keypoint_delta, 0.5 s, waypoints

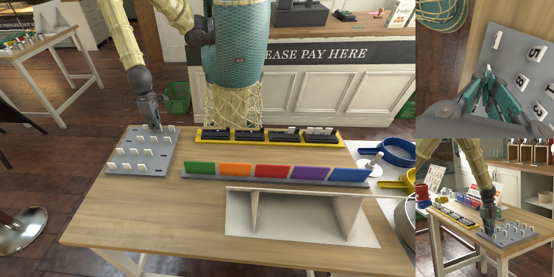R -271 558 684, 0 100 1, -11 1 -99, 5. Base. Camera 1408, -4 69 72, 100 6 0

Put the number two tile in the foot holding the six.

R538442496498499495499499504 B500500500
